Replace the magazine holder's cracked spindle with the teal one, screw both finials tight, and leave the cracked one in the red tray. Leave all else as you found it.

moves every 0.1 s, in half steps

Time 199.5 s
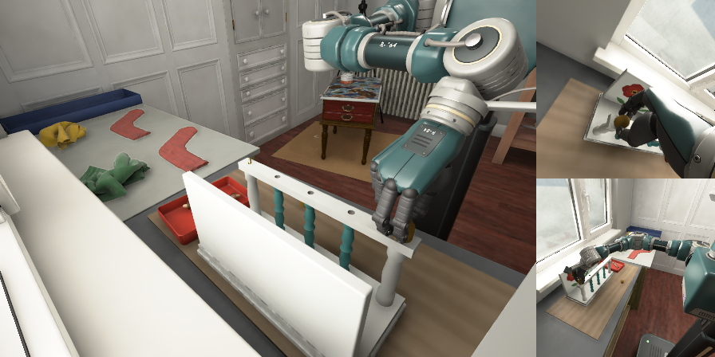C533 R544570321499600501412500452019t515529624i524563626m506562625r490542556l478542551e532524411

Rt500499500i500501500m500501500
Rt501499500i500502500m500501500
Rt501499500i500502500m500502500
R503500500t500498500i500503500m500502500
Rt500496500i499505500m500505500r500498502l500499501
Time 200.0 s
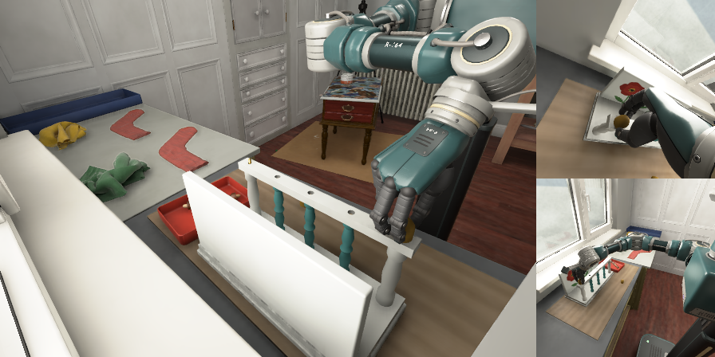C533 R544570321499600501411500454024t515526625i524566626m506565625r490542556l478542551e534524409

Rt500497500r500498506l501498505
Rt500499500i500502500l500498504
R503500500500480500500m501501500l501498506e489496514
R503500500500436500500r500500502
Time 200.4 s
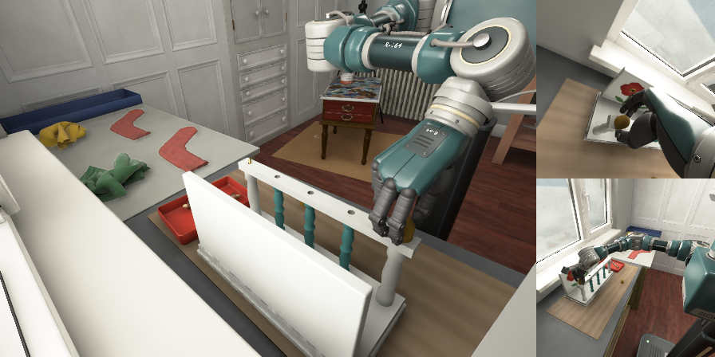C533 R544570321499600502413500450031t515524625i524570626m506569625r490540562l478540556e533524410

R499498502500402500500r500500502l501500504
R499498504498390499500r500500502l500500502e458508569
R502498501498390499500r500500502e469498554
R503498500498398499500r500500502
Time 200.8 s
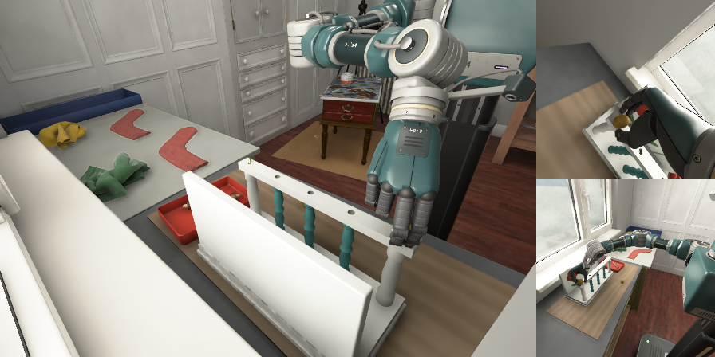C533 R544571321499600502468502405031t515524625i524570626m507569625r490540565l479539559e525524423

R504498498498404499500
R503498500500408497500
R503498500498410496500
R503498500497408498500
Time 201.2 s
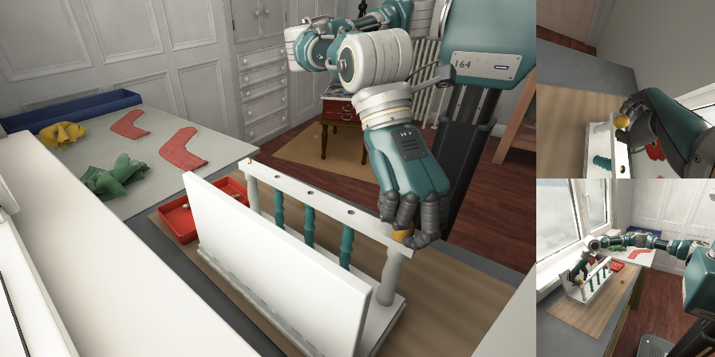C533 R544570321500600502533502405031t515524625i524570626m507569625r490540566l479539559e525527424

R503498500498404499500
R504498498498400499500t500502500i500497500m500498500
R506500499498408499500t500508500i500493500m500492500e555488417
R506500499497422500500t500511500m500489500
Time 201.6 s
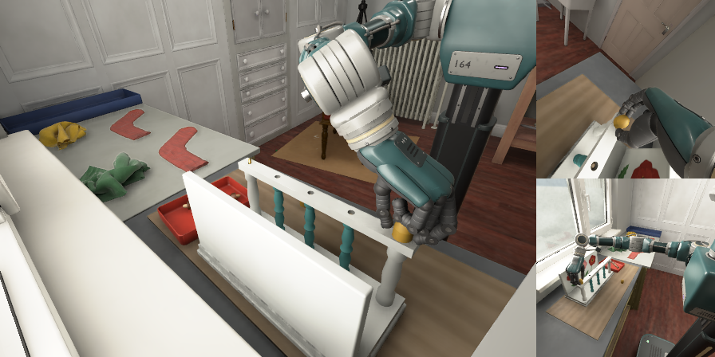C533 R544570320501600501584500446026t515526625i524567626m507567626r490540566l479539559e533529410

R502498501499432502500t500502500i499493500m500494500
R503498500499442502500t500503499i499497499m500499499
R504500501499468502500t500511497i499493498m499495497r500500499l500500499
Rt500520494i499491497m499493496r500500497l501500497
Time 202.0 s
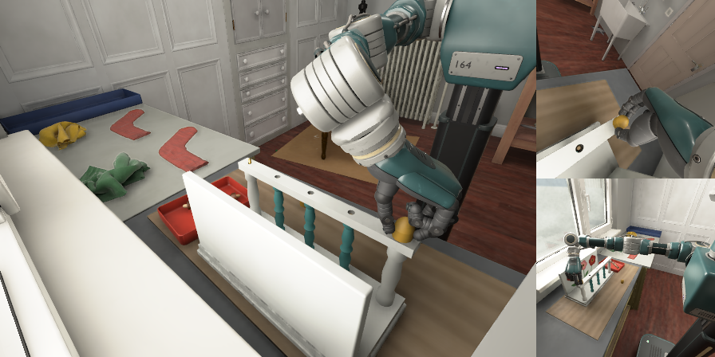C533 R544570320500600500598500481022t516527625i524564626m507563626r490540566l479539559e545524398

R500498503500502500500t500523492i498490496m499492496
R502498501502512501500t500518494i498492497m500493497r500500497l501501497
R502498501500536503500t500514496m500494498r500500497l501501497
R503498502500558503500t500515495m500493497e434520571
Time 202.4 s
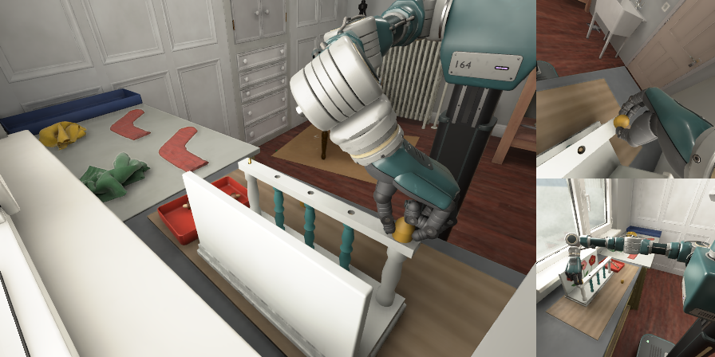C533 R544570320500600501596501472019t515529624i524564625m506562625r490540562l479540555e541526401

R502496504500570500500t501518494i499490497m500492497r500500497l500500498
R502498501502582501500t501520494i498489497l500500498
R502498501500594503500t502520494r500501497l500500498
R503498502499598502500i498490497l500501498e455488569
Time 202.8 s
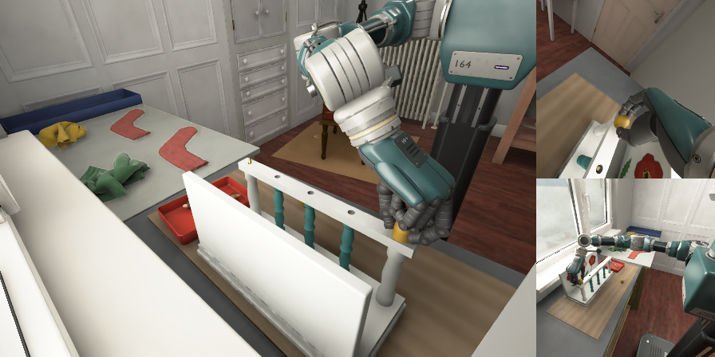C533 R544570321499600502566502425019t514529624i524563626m507562625r490540559l479540553e529529418

R502498501499594502500
R502498501500590500500m499491496r499501499
R502500501502590501500e494498511
R502500501502592501500t503520493r499501499l500501499e504512495
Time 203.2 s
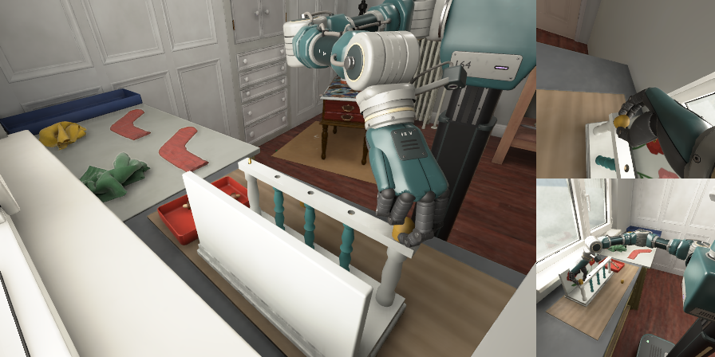C533 R544571321500600501515501401019t514529624i524563626m506563625r490541557l479541551e524525425

R502500501502598501500
R502500501500604503500
R503500500500610503500r500502499
R503500500500614503500
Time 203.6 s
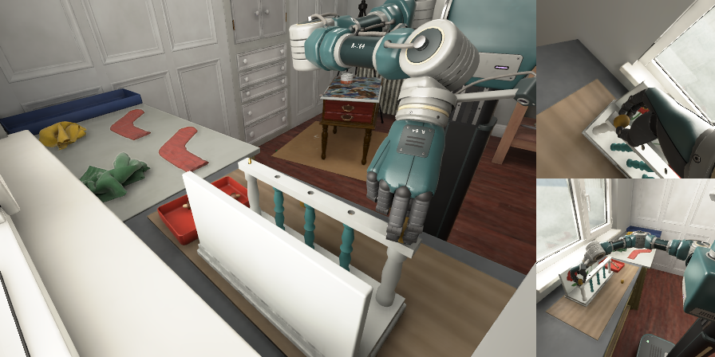C533 R544571321499600502440501420019t515529624i524563626m506562625r490542556l478542551e528525418

R503500500500598500500t501512497i499493498m500495498r500501500
R503498500500556500500t500502500i500499500m500499500r500499500
Rt501500500i500501500m500501500
Rt501499500i500502500m500502500r500499500
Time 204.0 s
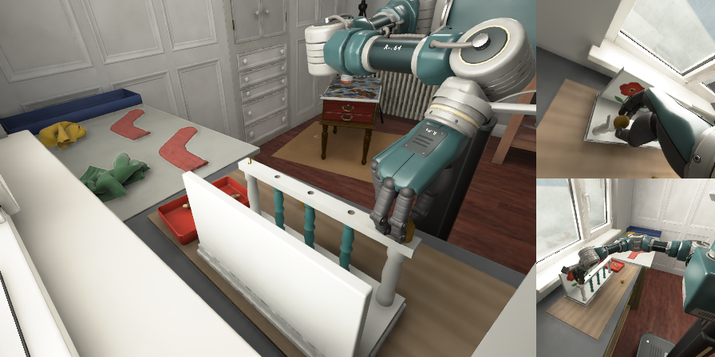C533 R544570321499600501411500454021t514528625i524563626m506563625r490542556l478542551e534526410

Rt501499500i500503500m500502500
Rt501499500i500503500m500503500
Rt500497499i500504500m500504500
Rt500497499m500503500
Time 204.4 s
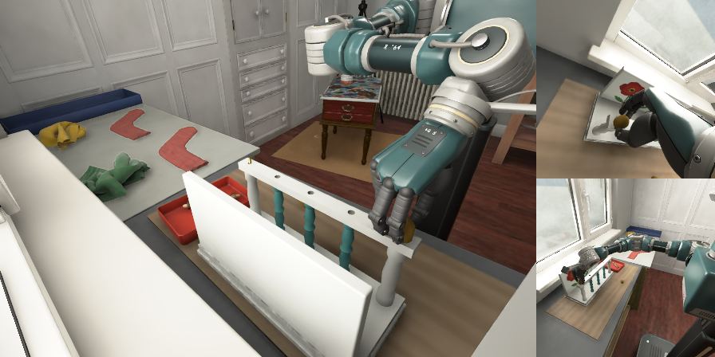C533 R544570321500600501411500454027t515525625i524567626m506566625r490542556l478542551e534526410

Rt500498500i500503500r500499502l500499501
R503500500500482500500i499501500m500501500r500499504l500499503e490496513
R503500500500440500500t500501500l500499503
R500500503500406500500m500501500r500499506l501498506e456500565
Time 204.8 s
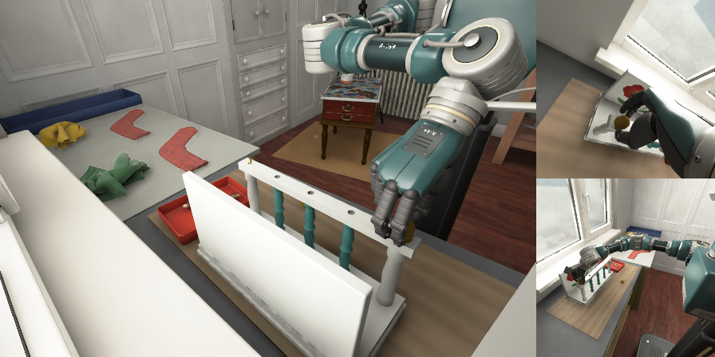C533 R544570321500600501416501446031t515523624i524570626m506568625r490541559l478541553e531525413

R502500504500390500500l500499504
R502498501498390499500r500500504l500500503e468498556
R503498500498396499500r500500502l500500502
R501496498498404499500r500500502
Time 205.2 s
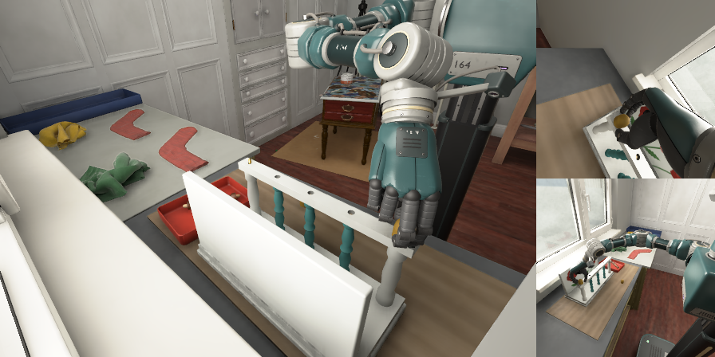C533 R544571321499600502475502403030t515524624i524570626m506569625r490540564l478540557e524525424

R503498500498408499500
R503498500500410497500l501500501
R503498500498408499500
R503498500498404499500
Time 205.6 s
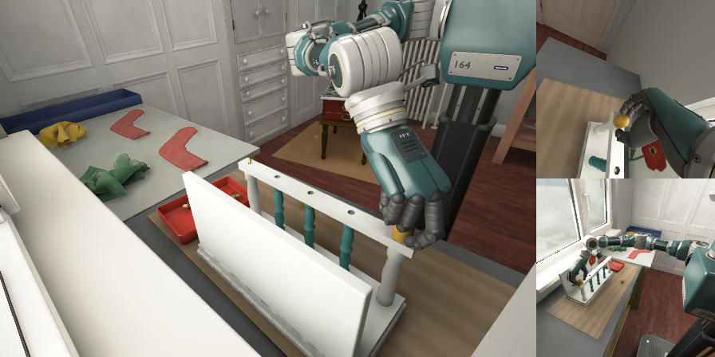C533 R544570321499600502546502411030t515524624i524570626m506569625r490540566l479539559e526529422

R506498499498400499500i500498500
R506500499498408499500t500506501i500493500m500494501e554488418
R506500499498422499500t500511501i500489500m500489501
R502498501497432500500t500505499i500497499m500498499
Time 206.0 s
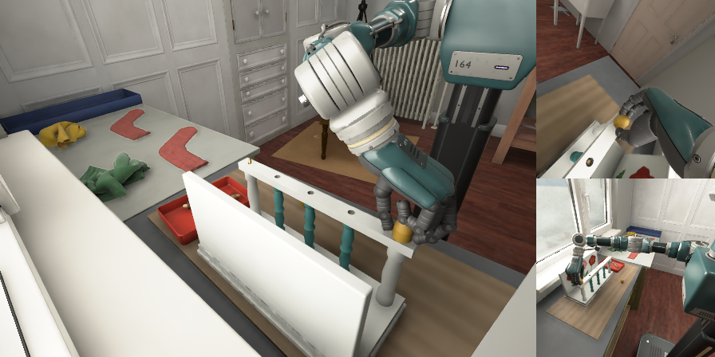C533 R544570320500600501587500450024t515527625i524566626m506566626r490540566l479539559e536528407

R502500501499440502500t501511496i499495497m500497497r500501498l500500498
R503500502500464500500t502518493i498491496m500494496r500500497
Rt501518494i498489497m500492497r500500497l501500497
R503496502499502502500t501518494r500500497
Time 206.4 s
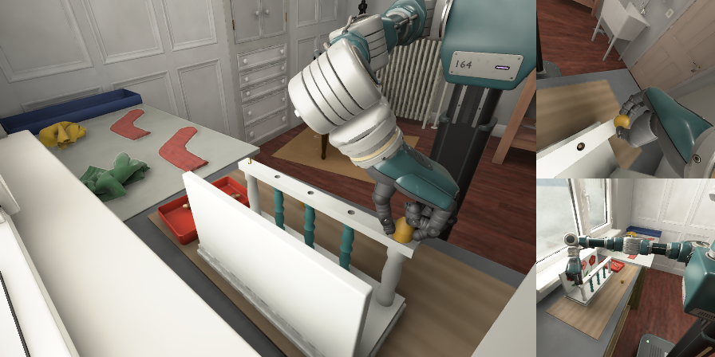C533 R544570320501600500598499482019t515530624i523565625m506563624r490540563l479539557e545525397

R503496502500510503500r500500497l501501498
R503496502500532503500r500500497l500500498
R503496502502556501500r500500497l500500498
R503496502500570500500e436520575
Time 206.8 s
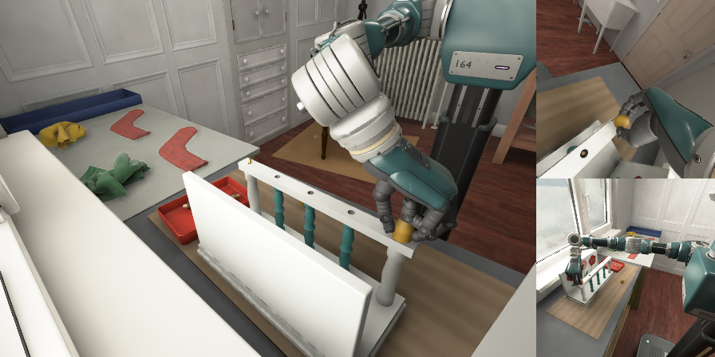C533 R544570320499600501592501462019t515530624i523564625m506563625r490540560l479540554e538528405

R503496502500582500500r500501497l500501498
R503496502500592503500
R503498502499596502500
R502498501499594502500r499501499l500501499e469480552
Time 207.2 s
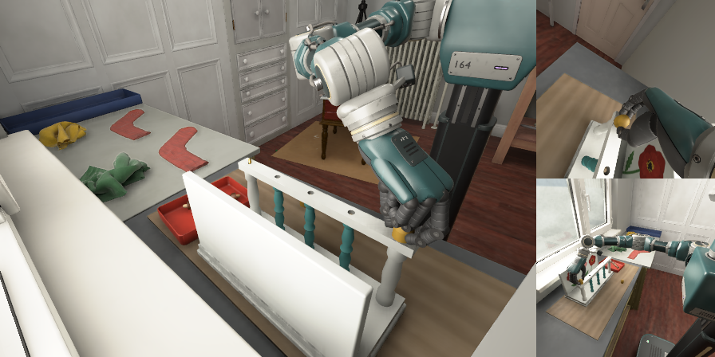C533 R544571321499600501553501415019t514530624i523564625m506563625r490541557l479541552e527529421

R503498500500592500500
R503498500502592501500e491478516
R503498500500594503500r500501499l500501499
R503498500500598503500
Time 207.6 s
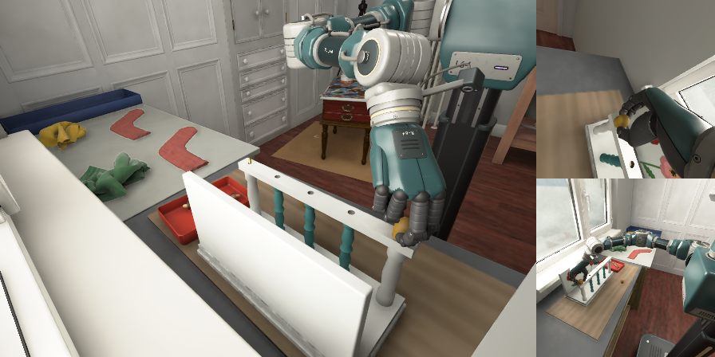C533 R544571321499600501491501400019t514530624i523564625m506563625r490542556l478542551e524525425

R503498500502604501500
R503498500500610500500
R503498500502614501500
R503498500500600503500t502511497i499494498m500496499e547494431
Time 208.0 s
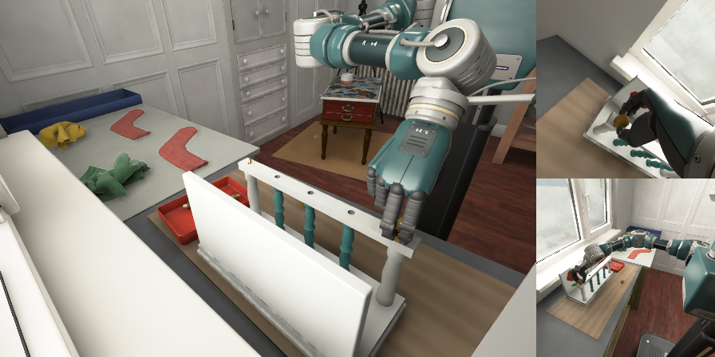C533 R544571321500600501432501426019t514530624i523564625m506563624r490542556l478542551e530523415

R503498500502558501500t500502500i500499500m500499500
Rt500499500i500501500m500501500
Rt501499500i500502500m500502500
Rt501499500i500503500m500502500
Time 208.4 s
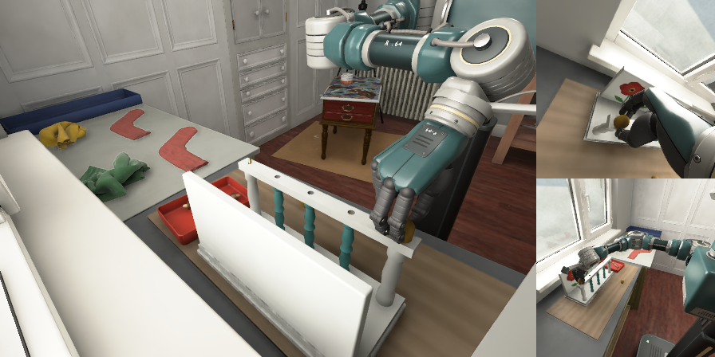C533 R544570321500600501411500454022t513527624i524565625m506564625r490542556l478542551e533522410

R503500500t501499500i500503500m500503500
Rt500498500
R503500500500482500500t500498499
R502500501500440500500
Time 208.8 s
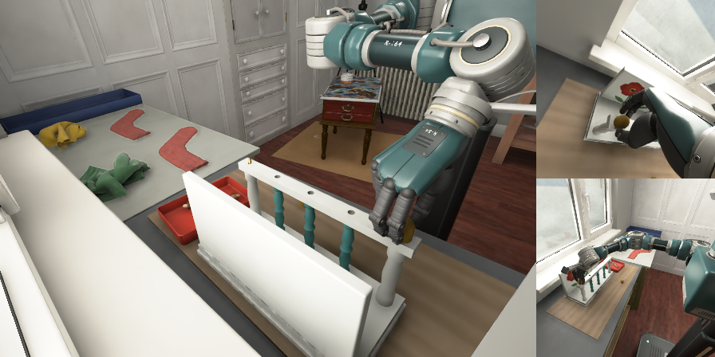C533 R544570321500600502413501451028t514525624i524568625m506567625r490542556l478542551e533523410

R500500503500406500500t501499500i500501500m500501500r500498503l500500502e456504565
R500498503498390499500r500498506l501498505
R502498501498390499500m500501500l501497506e468498556
R503498500498398499500m500501500l500499503
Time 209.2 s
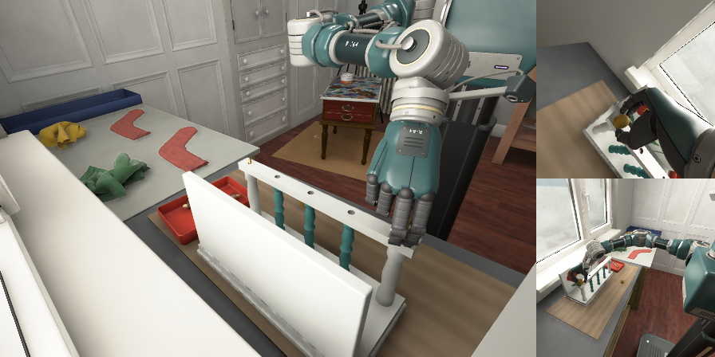C533 R544571321499600502457502410030t515524624i524569625m506568625r490540560l478541554e525523423

R503496500498406499500r500500502l500500502
R503498500498412499500r500500502l500500502
R503498500498414499500r500500502
R503498500498412499500r500500502
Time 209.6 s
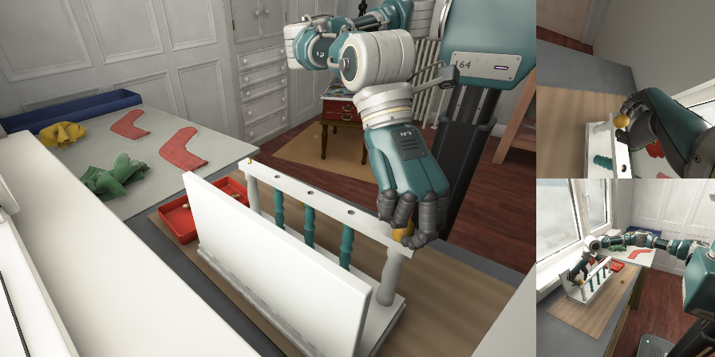C533 R544570321499600502529502404030t515524624i524569625m506569625r490540564l478540558e524526424

R503498500498406499500r500500502l501500501
R503498500498400499500r500500502
R506498499498404499500t500505500i500495500m500495500l501499501e554494418
R506500499498418499500t500510500i500489500m500489500l500499501
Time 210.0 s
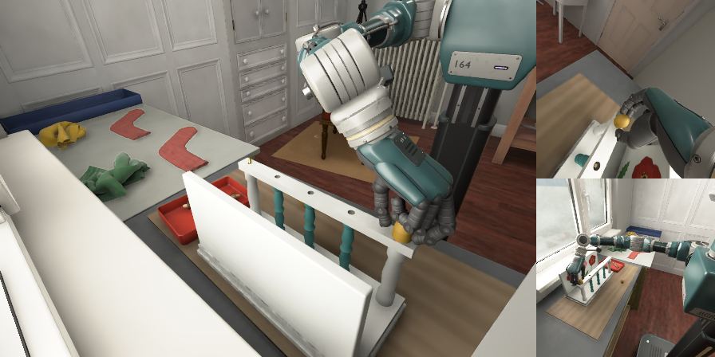C533 R544570321500600501582501443028t515525624i524568625m506568625r490540566l479540559e532529412

R503500500499430502500t500502500i500499500m500499500
R502500501500438500500t501508498i499497499m500498499r500500498l500500499
R503500502500460500500t501516495i498494497m500496497r500500497l501500497
Rt501518494i499491497m500492497
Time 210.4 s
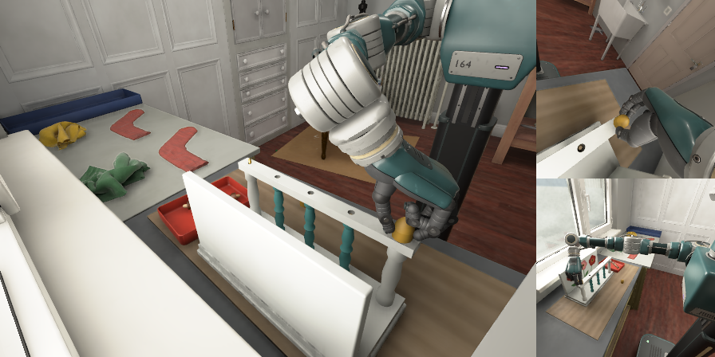C533 R544570320500600500598500481021t516529624i523565625m506564625r490540564l479539558e545524398

R503498502499500502500m500494497r500500497l501500497
R503498502500508503500t501518494i499490497m500492497r500500497
R503498502500532503500l500500498
R503498502502556501500r500500497l500500498e439520564
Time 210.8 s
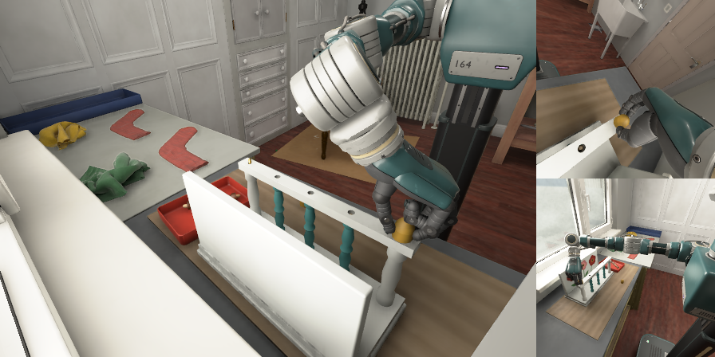C533 R544570320499600501596501474019t515530624i524564625m507563624r490540561l479539555e541526401

R502496504500568500500
R503498502500578500500m499492497r500501497l500501498
R503498502499592502500e445502576
R503498502500598503500
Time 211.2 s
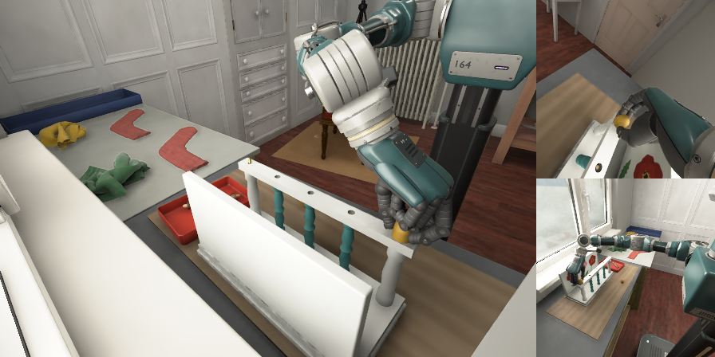C533 R544571321499600501568501427019t515530624i524564625m506564625r490540558l479540553e529528417

R503498502500594500500r500501499l500501498
R503498500500590500500
R502498501500588503500e492490514
R502498501500592503500r499501499l500501499e501506498
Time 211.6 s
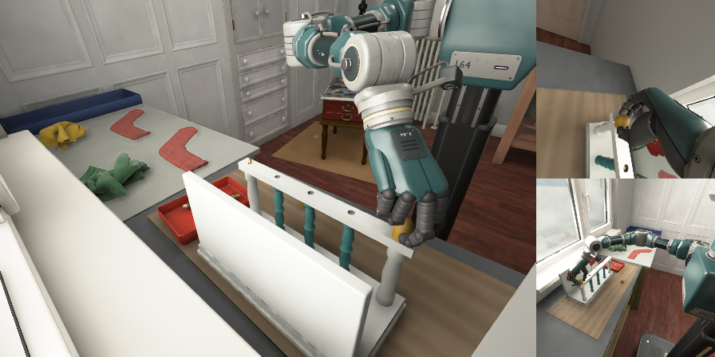C533 R544571321499600501511502401019t514530624i524564625m506564625r490541557l478541551e524524426

R500500500502596501500
R500500500502604501500
R503498500500610503500
R503500500500614503500
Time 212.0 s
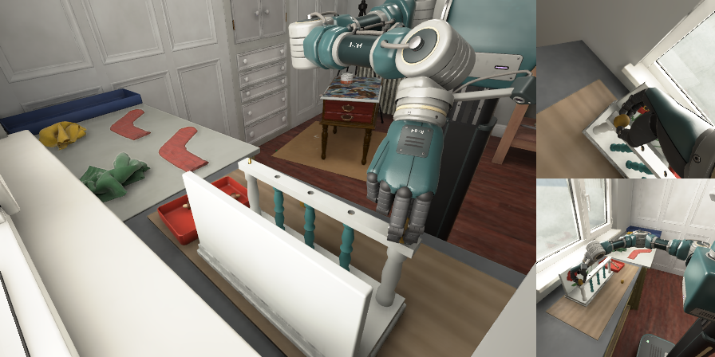C533 R544571321500600502443501418019t515530624i524564625m506563624r490542556l478542551e527525419

R503500500499604502500t501513496i499493498m500495498r500501500e548494426
R503498500500564500500t500504499i500498499m500499499r500501500
R500498500t501500500i500501500m500501500r500499500
Rt501499500i500502500m500501500r500499500
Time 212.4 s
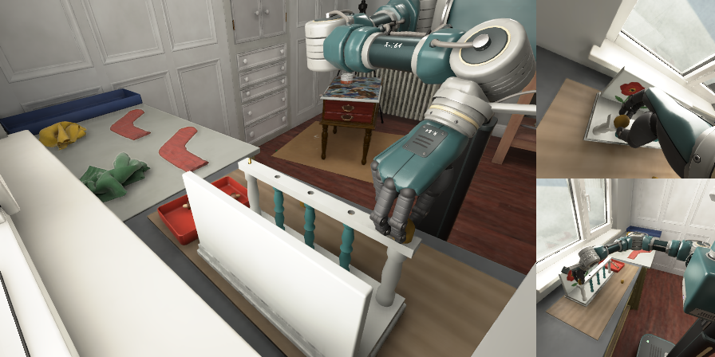C533 R544571321500600501411500454022t514528624i524565625m506564624r490542556l478542551e533524410

Rt501499500i500503500m500502500
Rt500499499i500503500m500503500
hold
R504500501500490500500
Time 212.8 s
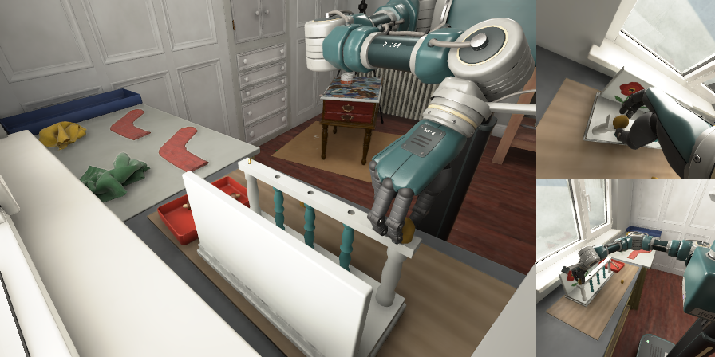C533 R544570321500600501411500454027t515526624i524568625m506567624r490542556l478542550e533524410

R503500500500452500500
R502498501500412500500
R500498503500390500500t500500501m500501500r500499502l500499501e456502572
R500498503498388499500
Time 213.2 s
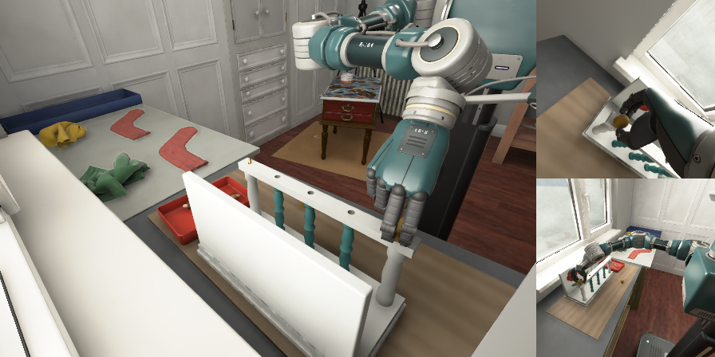C533 R544571321499600502445502416027t515526623i524568625m506567624r490541557l478541551e527524419

R503498500498394499500t500499501r500500503l501498503e477500543
R504498498498402499500r500500503l501499505
R504498498498408499500i499500501m500501501
R503498500498410496500r500500502l500500503
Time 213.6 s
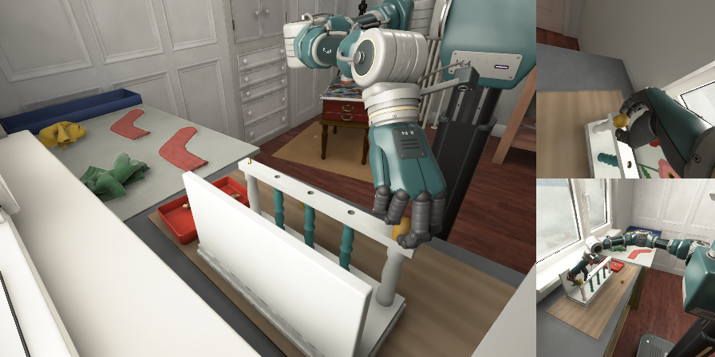C533 R544571321499600502513502401029t515525624i524569625m506568625r490541561l478540555e524526425

R503498500498408496500r500500502l501499502
R503498500498404499500r500500502l501499502
R506498499497400500500r500500502l500500502
R506498499497406500500t500506500i500493500m500494500r500499504l500500502
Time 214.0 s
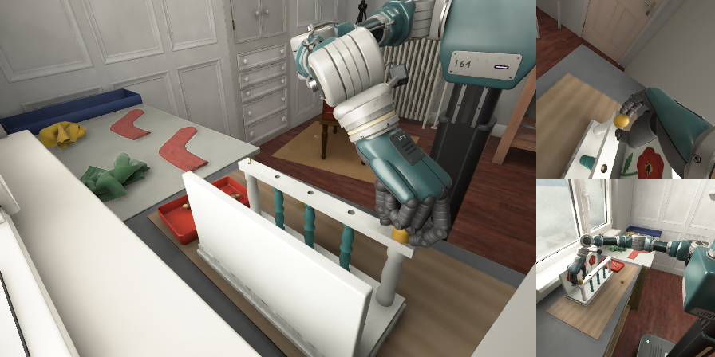C533 R543570321500600501571501430029t515525624i523569626m506569625r490541563l479539558e530530416

R504500501498418499500t500510500m500489500
R503500500500430500500t500505500i500493500m500495500r500500502
R502500501500438500500i500495499m500499499
R503500502499460502500t501510496i499492497m500496497r500501498l500501499
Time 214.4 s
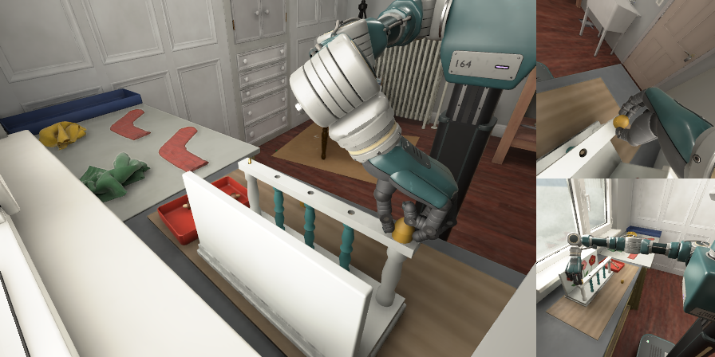C533 R544570320500600500597500475022t515528625i524565627m506564626r490540566l479539559e542526400

Rt502518494i498489496m500492496r500500497l501500497
Rt502519494i499491497m500493497r500500497l501501497
R502498504502506501500t501517495m500494498r500500497
R500498503502530501500t501517495i498489497r500500497l501500498e465508533
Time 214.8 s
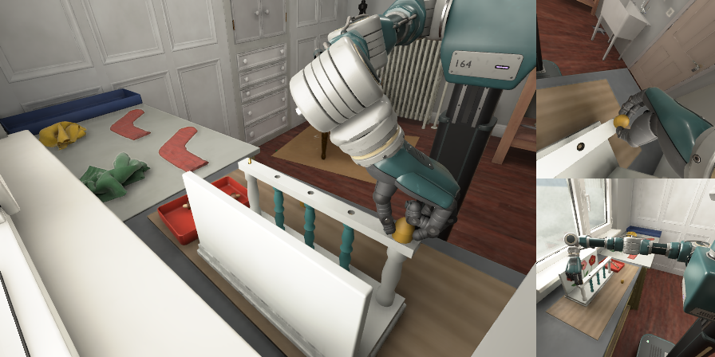C533 R544570320500600500598500481019t515530624i524564626m506563625r490540563l479540556e544525398

R502498504500554500500t502518494m500493497r500500497l500500498
R501498506499570502500t502519494i498489496r500500497l500500498
R500498503502584501500t503519494m499492497r500500497l500500498
R500498503502596501500i498488496l500501498
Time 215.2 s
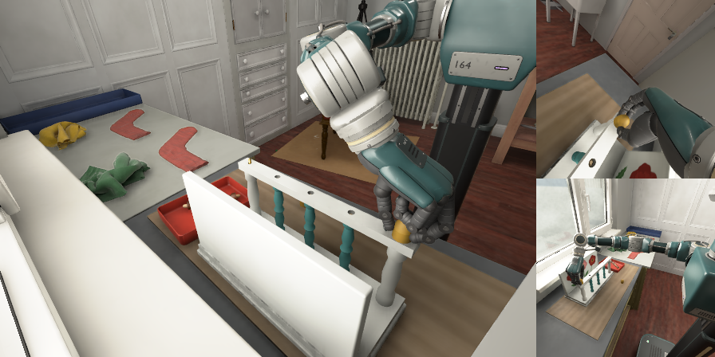C533 R544570321499600501580501439019t514530624i524564626m506564625r490540559l479540554e531529413

R503498502499598502500t504518494r500501498l500501498e455492573
R503498502499594502500
R502498501499590502500
R502500501500590500500r499501499l500501499e492494514
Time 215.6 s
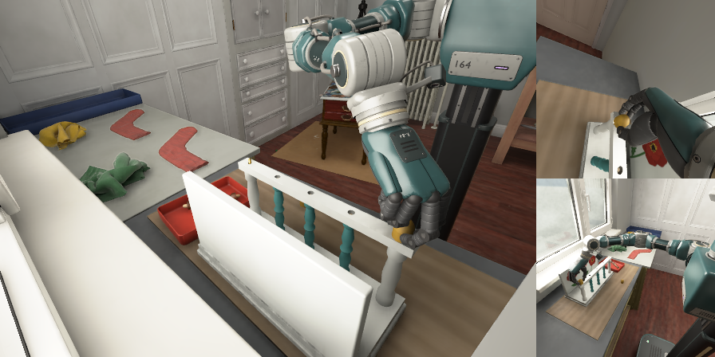C533 R544571321500600502533502406019t514530624i524564626m506564625r490541557l478541552e524526425

R502500501500592503500e503518500
R502500501500598503500
R500498500499576502500r500501499
R500498500499538502500
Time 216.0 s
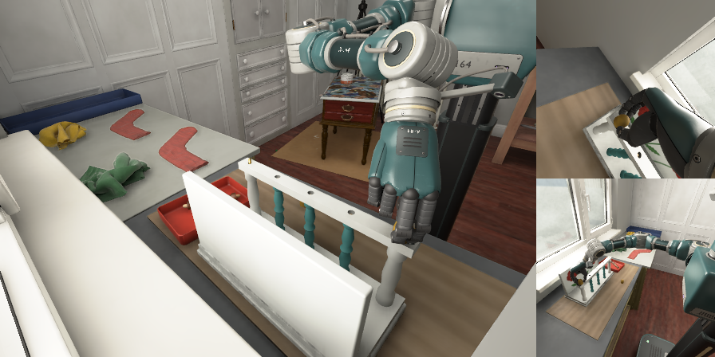C533 R544571321500600501465501406019t515530624i524564626m506563625r490542556l478542551e525528423

hold
hold
R500498500502506501500
R503498500502540501500t504523492i498486496m500491497r500501500
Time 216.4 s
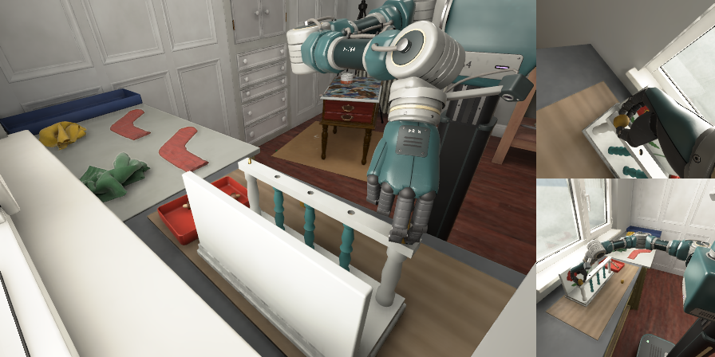C533 R544571321499600501459501409019t515530624i524564626m506563625r490542556l478542551e526528422

R504500498500574500500t504524491i497485495m500491496
R504500498500594500500
R506498499502592501500t505525491i497486495
R504498498502560501500
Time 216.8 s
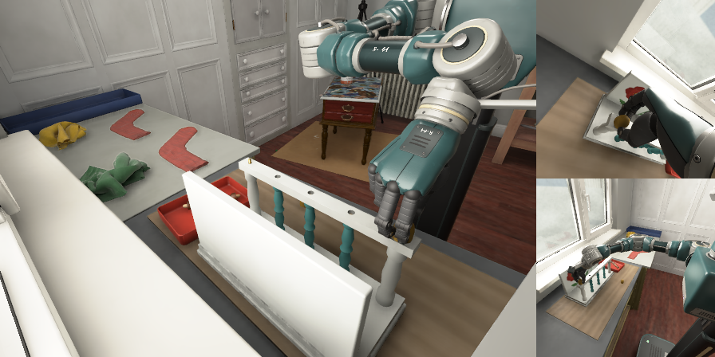C533 R544571321500600501416500445018t512530624i524563625m506563625r490543556l478542551e532528412

R503498500502526501500
R503498502500506500500t511525491i498488496m500489496
hold
hold
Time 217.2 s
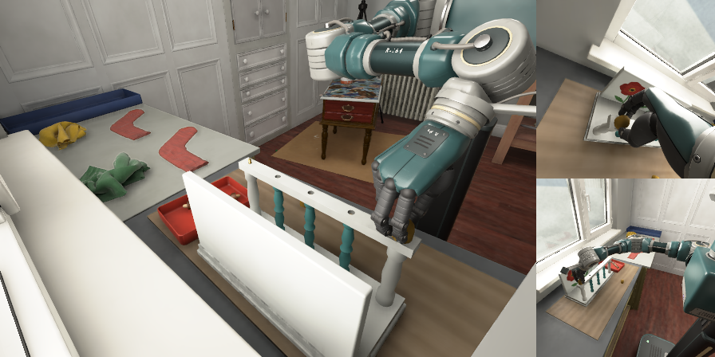C533 R544570321499600501411500455018t510530624i525562625m506564625r490543556l478542551e534528409

hold
R502498501500484500500t512525491i497487496
R502498501500468500500t510519494i497490497m499491497
R502498501500466500500t503507499i499497499m500497499e482496524
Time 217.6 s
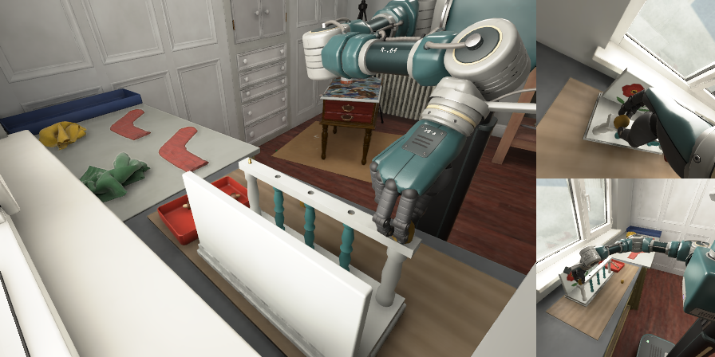C533 R544570321499600501416500445018t513530624i525563626m506563625r490543556l478542551e532528412

R503498500500472500500t498500500i500500499m500501500
R503498500500482500500t497499500i500501500m500502500
R503500500500486500500t497499499i500501500m500503500
R503500500500470500500t498499499i500502500m500503500
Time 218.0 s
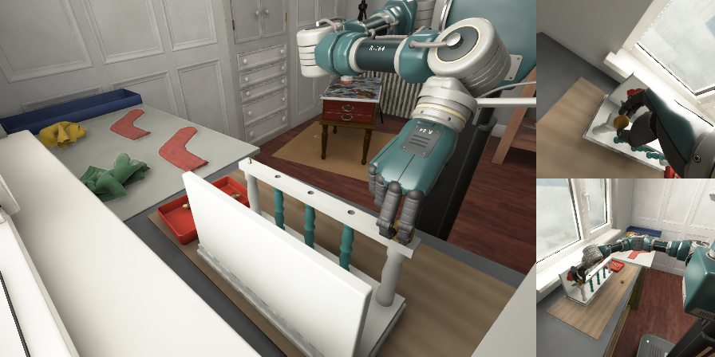C533 R544570321499600502426500433023t512527624i525565626m506565625r490543556l478542551e530527415

R502500501500450500500t499495499i500505500m500506500r500499501l500499501
R500498503500436500500t502493500i500507500m500506500r500500503l500500503
R500498503498438499500t503495501i499505500r500498506l500499503e480500533
R503498500498460499500t503499501r500499503l501498506
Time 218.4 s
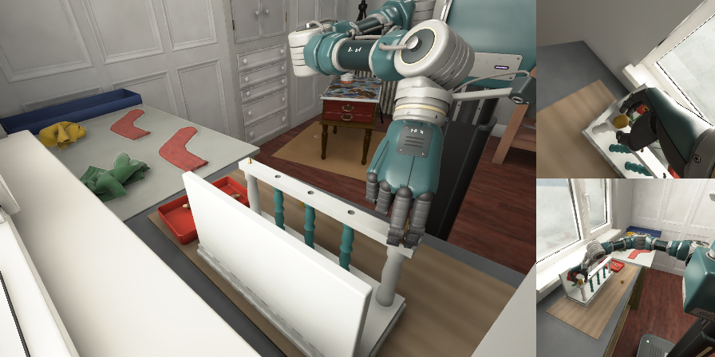C533 R544571321499600502457501409035t513521624i525571625m506571625r490542559l478541553e526528422

Rr500497504l501499503
Rt501501500r500498504l500500503
R504500501500500500500l500500502
Rt501500500
